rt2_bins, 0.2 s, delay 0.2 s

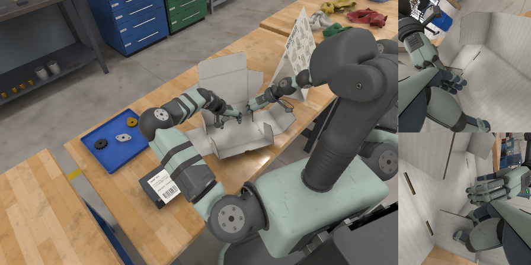R 529 -121 58, 48 0 -88, 0 100 0, 0, tips 13 34 103, 18 45 105, 4 42 105, -10 40 101. L 494 -2 58, 7 0 -100, -2 100 0, 68, tips 13 1 104, 17 -80 106, 3 -80 105, -10 -81 102. Base. Camera -116 311 814, 62 -17 -76, -34 -94 -7

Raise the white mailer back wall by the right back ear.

0 128 128 128 128 128 128 255 128 128 128 128 128 128 128 128 128 128 128 128 108 156 143 94 105 142 37 128 128 128 128 128 128 128 128 128 128 128 128 128 128 128
